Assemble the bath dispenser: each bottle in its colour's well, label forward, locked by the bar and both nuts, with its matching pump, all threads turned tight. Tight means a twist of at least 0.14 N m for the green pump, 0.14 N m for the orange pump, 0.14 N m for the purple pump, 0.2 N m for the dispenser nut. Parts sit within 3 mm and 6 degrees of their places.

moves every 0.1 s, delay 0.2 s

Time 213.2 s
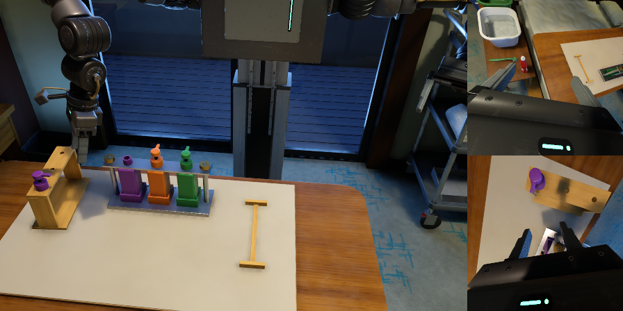C538 R404656449478596482443502582056e387562504 L616620436458564436415497553110e682583530

R472502493496464504500e472525537
R473503493495464504500e475523539
R473505493495464503500e478522539
R476508495495467502500
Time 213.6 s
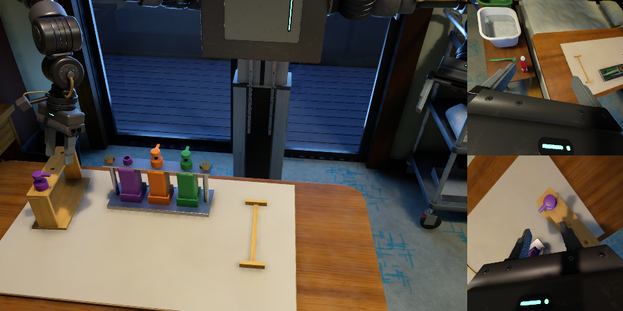C538 R393657445485593468411501545056e376572518 L616620436458564436415497553110e682583530

R480509495495472502500
R486510497496479501500
R491509498498486501500
R496506499499493500500
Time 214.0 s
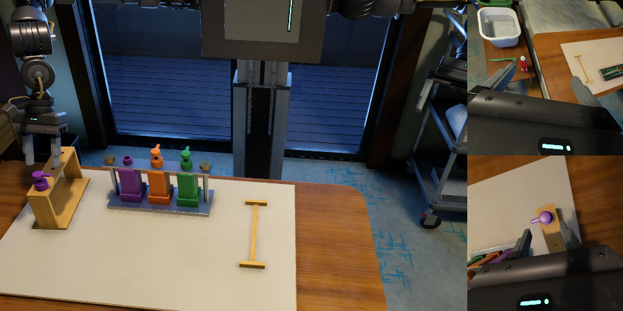C538 R385661443497591458400501508056e370578528 L616620436458564436415497553110e682583530

hold
hold
hold
R500502499500500500492
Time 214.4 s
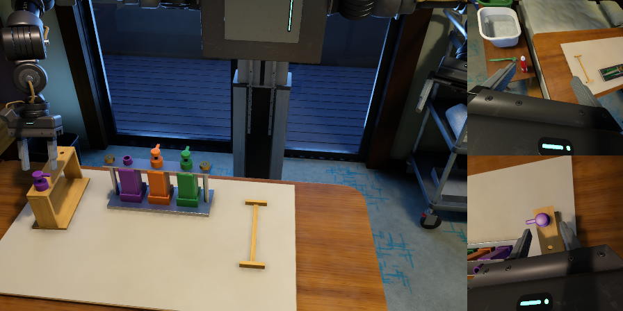C538 R384662443500591458400501501056e370579529 L616620436458564436415497553110e682583530

R501505497
R501509495
R501513493500499501500
R501515492
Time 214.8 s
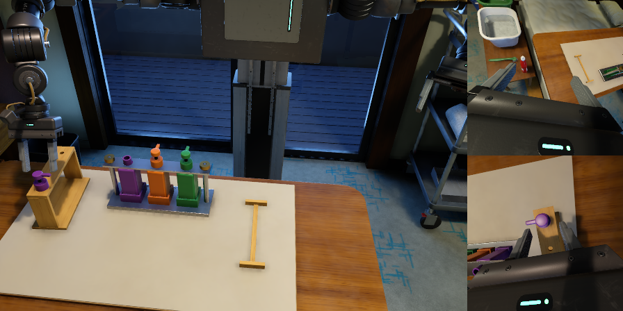C538 R384664442500591458400501501048e370580528 L616620436458564436415497553110e682583530

R501514492
R500511495
R501507497
R500504499
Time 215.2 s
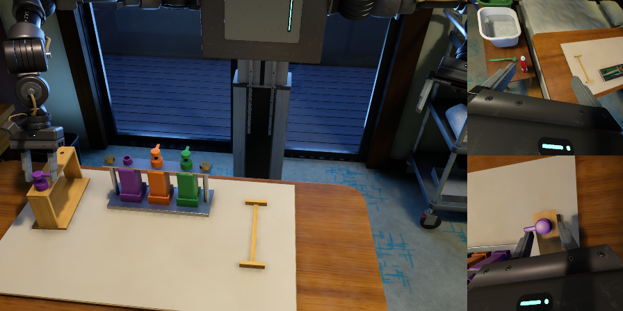C538 R384669439500591458400500500048e372582524 L616620436458564436415497553110e682583530

R500501499
hold
R500499500500500500476
hold
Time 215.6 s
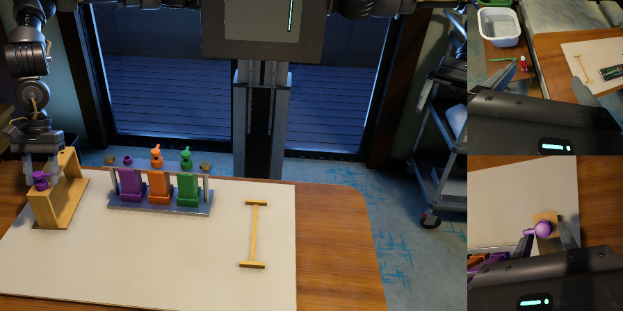C538 R384671439500591458400500500048e372582523 L616620436458564436415497553110e682583530

hold
hold
R500500500
hold
